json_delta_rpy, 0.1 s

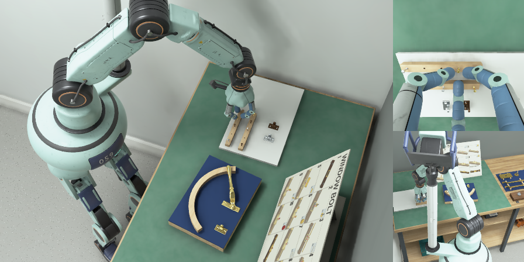R 315 373 56, 0 0 -100, 13 99 0, 15, tips 0 -15 146, 14 8 147, -13 8 147. Base. Camera 983 -470 1550, -40 39 -83, 72 70 -2

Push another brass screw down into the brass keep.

{"arm": {"position": {"x": -0.7, "y": 0.4, "z": -3.5}}}
